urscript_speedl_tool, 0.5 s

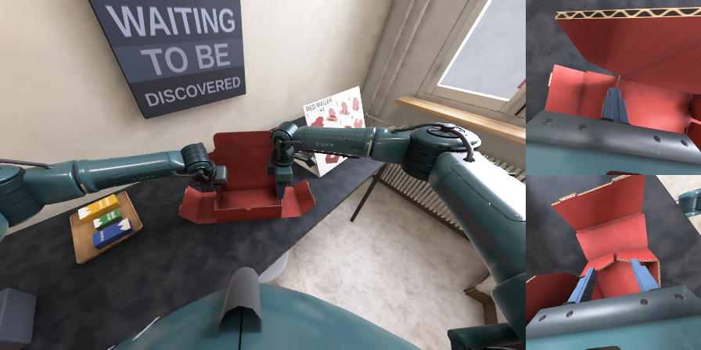R 57 444 427, -1 100 4, 5 4 -100, 62. L -167 443 433, -2 90 44, 100 -1 7, 0. Base. Camera 517, 0 67 74, 100 0 0

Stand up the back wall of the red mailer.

speedl(in_tool([0.000, -0.001, 0.009, -0.07, 0.01, 0.00]), a=5) # right
rq_move(111) # right
speedl(in_tool([-0.008, -0.050, -0.069, -0.04, -0.14, -0.07]), a=5) # left
rq_move(255) # left
set_base([0.000, 0.000, 0.000])
